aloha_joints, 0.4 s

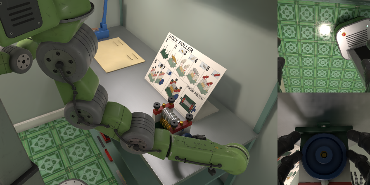R joints 62 7 37 38 163 146 -89, 384 -429 48, 33 70 -63, -90 43 0, 70, tips 18 -43 146, 18 43 146, -18 44 146, -18 -44 146. L joints 10 -39 96 60 69 -159 127, 418 256 207, 0 0 -100, -38 -92 0, 126, tips 18 74 147, 18 -74 147, -18 -74 147, -18 74 147. Torso joints 759. Base. Camera -215 -596 809, 64 43 -63, 57 -82 2
[0.176, -0.689, 1.681, 1.044, 1.213, -2.772, 2.216, 1.00, 0.018, 0.074, 0.147, 0.018, -0.074, 0.147, -0.018, -0.074, 0.147, -0.018, 0.074, 0.147, 1.074, 0.124, 0.649, 0.671, 2.851, 2.553, -1.557, 0.55, 0.018, -0.043, 0.146, 0.018, 0.043, 0.146, -0.018, 0.044, 0.146, -0.018, -0.044, 0.146, 0.759, 0.000, 0.000, 0.000]

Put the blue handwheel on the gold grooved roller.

[0.177, -0.689, 1.681, 1.044, 1.213, -2.772, 2.215, 1.00, 0.018, 0.074, 0.147, 0.018, -0.074, 0.147, -0.018, -0.074, 0.147, -0.018, 0.074, 0.147, 1.074, 0.122, 0.650, 0.671, 2.852, 2.554, -1.558, 0.73, 0.018, -0.054, 0.146, 0.018, 0.054, 0.146, -0.018, 0.064, 0.144, -0.018, -0.064, 0.144, 0.759, 0.000, 0.000, 0.000]
